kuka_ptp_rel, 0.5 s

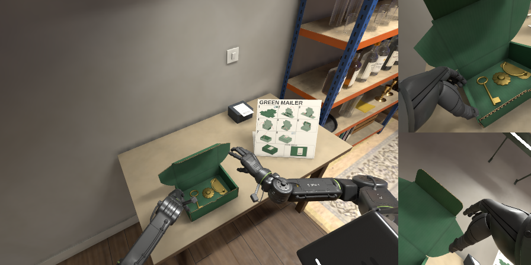R joints 31 53 -56 130 -33 -56 83, 533 -148 998, 81 11 -57, 56 9 82, 70, tips 13 -1 106, 17 79 107, 3 84 105, -11 82 102, -23 81 89. L joints 61 43 -77 104 44 -54 71, 551 88 871, -3 -34 -94, -100 6 1, 57, tips 12 -4 105, 18 -74 106, 3 -74 105, -11 -75 102, -23 -77 91. Torso joints 712. Base. Camera 106 198 1672, 66 -31 -68, -48 -87 -8

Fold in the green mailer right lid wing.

R: PTP_REL {A1 2.48, A2 7.17, A3 1.16, A4 1.19, A5 11.82, A6 4.72, A7 -1.37}
R: GRIP(59.3)
R: SET_thumb({thumb_x -0.5, thumb_y -1.9, thumb_z -1.2})
R: SET_index({index_x 0.0, index_y -3.0, index_z -1.6})
R: SET_middle({middle_x 0.0, middle_y -9.5, middle_z 0.1})
R: SET_ring({ring_x 0.0, ring_y -6.9, ring_z 0.0})
R: SET_little({little_x 0.2, little_y -2.5, little_z 0.7})
L: PTP_REL {A1 -0.08, A2 -0.03, A3 -0.03, A4 -0.12, A5 -0.05, A6 0.12, A7 -0.03}
L: GRIP(61.6)
L: SET_middle({middle_x -1.2, middle_y -1.2, middle_z -0.2})
